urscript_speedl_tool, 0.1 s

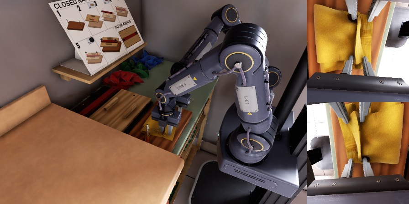R 109 637 722, -5 99 -11, -91 0 41, 25. L 63 636 622, 4 99 11, 91 1 -41, 25. Base. Camera 680, 1 61 79, 100 -1 0

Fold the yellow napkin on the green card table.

speedl(in_tool([0.000, 0.000, 0.000, 0.00, 0.00, 0.00]), a=5) # right
rq_move(198) # right
speedl(in_tool([0.000, 0.000, 0.000, 0.00, 0.00, 0.00]), a=5) # left
rq_move(197) # left
set_base([0.000, 0.000, 0.00])
